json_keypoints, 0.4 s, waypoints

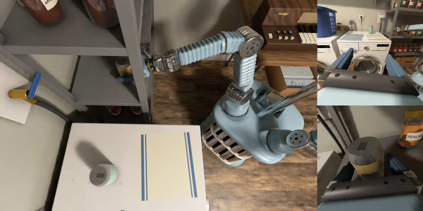R 513 -650 56, 67 -67 -31, -71 -70 -1, 94. L 352 299 109, 60 -79 -7, -79 -59 -13, 94. Camera 689 -245 645, -27 -26 -93, -72 69 1
{"right": {"points": [432.7, -569.5, 93.1, 553.7, -610.2, 56.6, 472.8, -690.6, 55.9]}, "left": {"points": [279.5, 394.6, 117.3, 306.7, 265.6, 101.6, 397.3, 333.2, 116.4]}}

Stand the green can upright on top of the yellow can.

{"right": {"points": [333.0, -456.6, 109.7, 455.4, -496.4, 76.7, 375.7, -577.9, 76.4]}, "left": {"points": [279.1, 394.8, 117.3, 306.4, 265.8, 101.6, 396.9, 333.4, 116.5]}}
